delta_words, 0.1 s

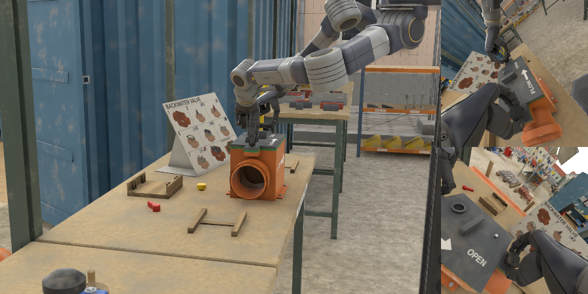R 162 336 1920, 0 100 0, -99 0 12, 29, tips 15 24 124, 24 67 126, 6 69 125, -10 43 56, -22 42 51. L 100 337 1673, 0 100 0, -12 0 -99, 30, tips 17 -24 124, 24 -68 126, 6 -68 125, -10 -43 56, -22 -42 51. Base. Camera 544, 0 21 98, 100 0 0

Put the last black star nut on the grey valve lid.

R away 1 cw 6 close 15t503516496i499491498m499492498r500500500l501499501 L left 2 cw 9 close 14t498485496i499510498m500507498r500500500l500500500 B500500500
